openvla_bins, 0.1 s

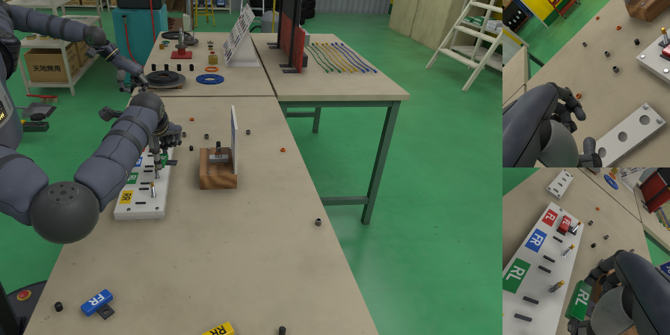R -238 -27 1007, -2 82 57, 5 -57 82, 34, tips 14 13 124, 15 78 126, 6 45 63, -10 42 56, -22 42 51. L -415 -264 1348, 2 85 52, -100 1 3, 14, tips 18 -26 106, 18 -67 108, 6 -44 74, -10 -40 66, -21 -39 59. Base. Camera 621, 3 -85 -52

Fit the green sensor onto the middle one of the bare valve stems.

116 126 133 128 121 122 50 128 128 128 128 128 128 128 128 128 128 128 128 128 128 128 128 128 128 128 128 128 38 128 128 128 128 128 128 128 128 128 128 128 128 128 128 128 128 128 128
